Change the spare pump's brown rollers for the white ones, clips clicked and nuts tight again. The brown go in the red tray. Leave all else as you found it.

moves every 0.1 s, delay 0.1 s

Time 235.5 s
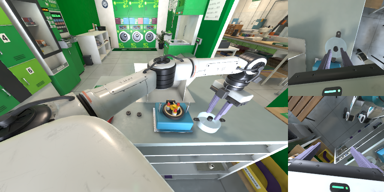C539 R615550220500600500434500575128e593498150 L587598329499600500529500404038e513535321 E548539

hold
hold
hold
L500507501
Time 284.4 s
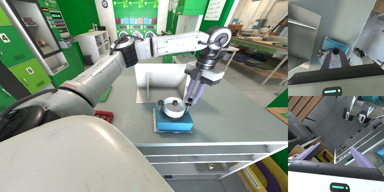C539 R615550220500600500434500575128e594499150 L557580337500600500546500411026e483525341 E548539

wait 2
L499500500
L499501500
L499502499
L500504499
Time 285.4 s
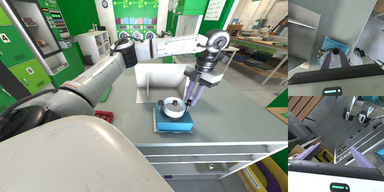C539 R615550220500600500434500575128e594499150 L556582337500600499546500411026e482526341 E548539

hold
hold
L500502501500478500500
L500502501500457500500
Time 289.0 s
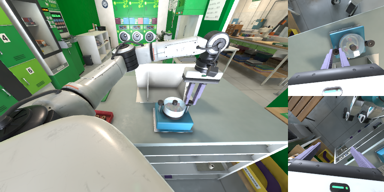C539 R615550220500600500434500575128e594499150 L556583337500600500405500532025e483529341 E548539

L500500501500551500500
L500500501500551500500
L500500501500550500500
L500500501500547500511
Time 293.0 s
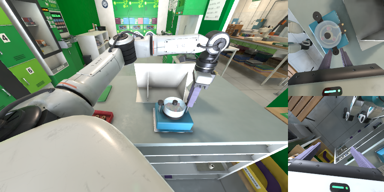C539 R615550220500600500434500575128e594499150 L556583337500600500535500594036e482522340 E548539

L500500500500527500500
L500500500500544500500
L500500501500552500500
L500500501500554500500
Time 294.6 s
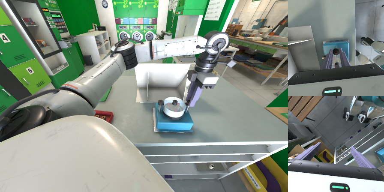C539 R615550220500600500434500575128e594499150 L556583337500600500482500402026e482528341 E548539

L500500501500554500500
L500500501500554500500
L500500501500554500500
L500500501500554500500
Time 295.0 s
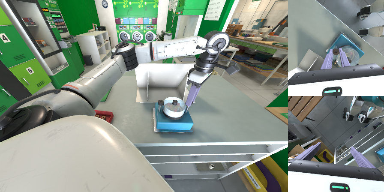C539 R615550220500600500434500575128e594499150 L556583337500600500416500446026e483529341 E548539

L500500501500554500500
L500500501500554500500e498498500
L500500501500554500500
L500500501500554500500
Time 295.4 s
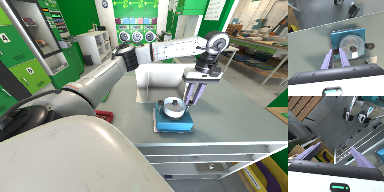C539 R615550220500600500434500575128e594499150 L556583337500600500403500525026e483529341 E548539

L500500501500554500500
L500500501500554500500
L500500501500554500500
L500500501500550500510
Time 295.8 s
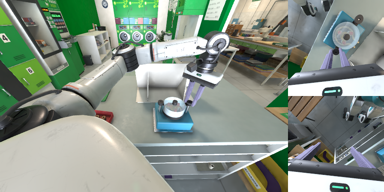C539 R615550220500600500434500575128e594499150 L556583337500600500453500588026e483530341 E548539

L500500501500528500500
L500500501500502500500
L500500500500475500500
L500500499500455500500
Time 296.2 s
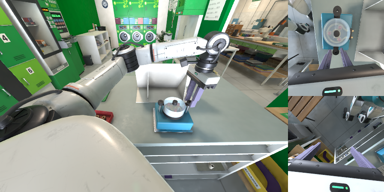C539 R615550220500600500434500575128e594499149 L556583337499600500478500598036e483530341 E548539

L500500499500447499500
L500500500500446499500
L500500500500446500500e498496500
L500500500500446500500
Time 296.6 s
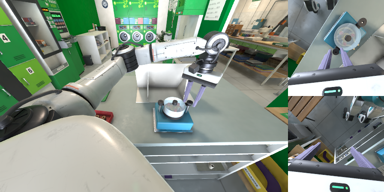C539 R615550220500600500434500575128e594498149 L556583337500600500415500553036e483530341 E548539

L500500500500446500500
L500501500499446500500
L500500500500446500500
L500500500500446500500
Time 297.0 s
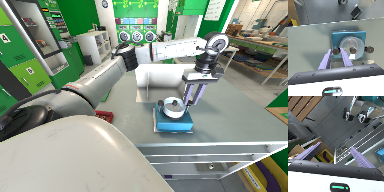C539 R615550220500600500434500575128e594499149 L556584337500600500404500473036e483529341 E548539

L501500500500446500500
L500500500500446500500e499494499
L500500500500447500500
L500499500500446500500
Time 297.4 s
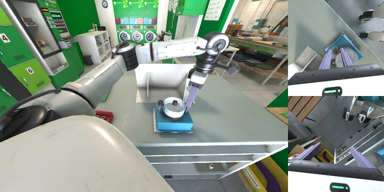C539 R615550220500600500434500575128e594499150 L556583337499600500454500411036e482527341 E548539

L500500500500446500500
L500500500500446500500
L500500500501446500500
L500500500501446500500
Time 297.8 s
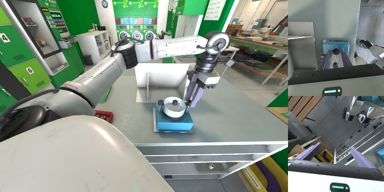C539 R615550220500600500434500575128e594498150 L556583337499600500534500406036e482526341 E548539

L500500500500446500500
L500500500500446500500
L500500500500446500500
L500500500500446500500
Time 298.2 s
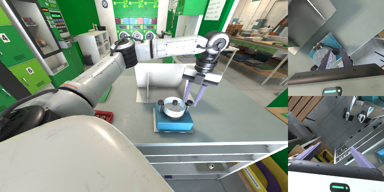C539 R615550220500600500434500575128e594498150 L556583337500600500592500462036e482526341 E548539

L500500500500446500500
L500500500500446500500e500493499
L500500500500446500500
L500499500500446500500
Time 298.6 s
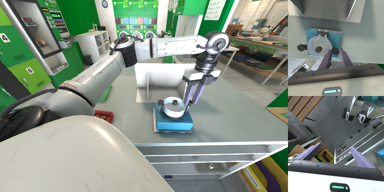C539 R615550220500600500434500575128e594498150 L556583337500600500591500542036e482524341 E548539

L499500500500447500500
L500500500500450500500
L500500500500469500500
L500500500500489500500
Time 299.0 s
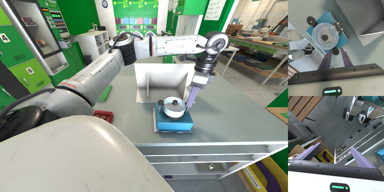C539 R615550220500600500434500575128e594499150 L556583337500600500538500593036e481523341 E548539

hold
hold
L500500500500504500481
L500500500500510500500
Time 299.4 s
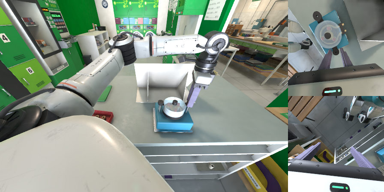C539 R615550220500600500434500575128e594499150 L556583337500600500534500594036e481523341 E548539

L500500500500527500500
L500500500500544500500
L500500500500552500500
L500500500500554500500
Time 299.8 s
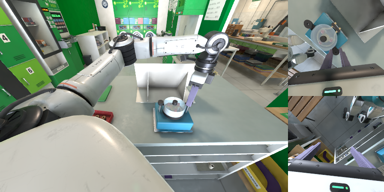C539 R615550220500600500434500575128e594499150 L556583337500600500575500567027e482524341 E548539

L500500500500554500500
L500500500500554500500
L500500500500554500500
L500500500500554500500
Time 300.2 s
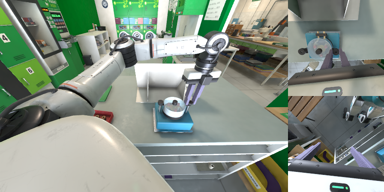C539 R615550220500600500434500575128e594499150 L556583337500600500600500490027e482526341 E548539

L500500500500554500500
L500500500500554500500e499500500
L499500500500554500500
L499500500500554500500
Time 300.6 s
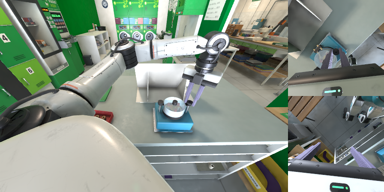C539 R615550220500600500434500575128e593499150 L556583337500600500560500420027e482527341 E548539

L499500500500554500500
L499500500500554500500
L499500501500554500500
L499500501500554500500
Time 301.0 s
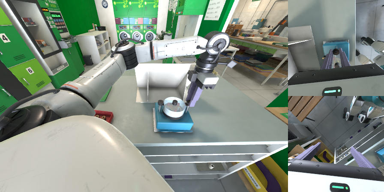C539 R615550220500600500434500575128e593499150 L556583337500600500482500402027e483528341 E548539

L499500501500554500500
L499500501500554500500
L499500501500554500500
L499500501500554500500
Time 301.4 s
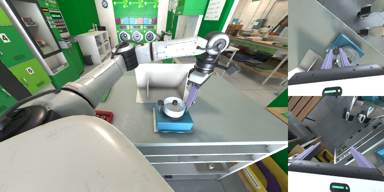C539 R615550220500600500434500575128e593499150 L556583337500600500416500446027e483529341 E548539

L499500501500554500500e501499500
L500500501500554500500
L500500502500554500500
L500500502500554500500
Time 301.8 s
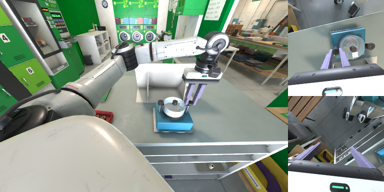C539 R615550220500600500434500575128e594499150 L556583337500600500403500526027e483530342 E548539

L500500501500554500500
L500500501500554500500
L500500501500554500500
L500500501500549500510
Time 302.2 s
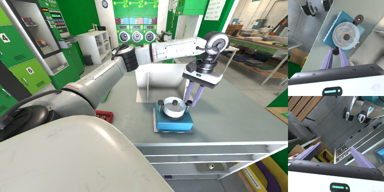C539 R615550220500600500434500575128e594499150 L556583337500600500453500588026e483531342 E548539

L500500501500528500500
L501500501500502500500
L501500501500475500500
L500500500500455500500e498496500
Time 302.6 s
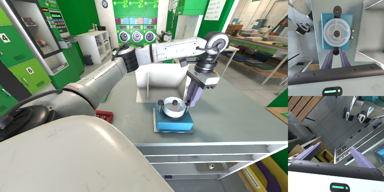C539 R615550220500600500434500575128e594499150 L556583337500600500478500598037e483531342 E548539

L500500499500447500500
L500500500500446500500
L500500500500446500500
L500500500500446500500
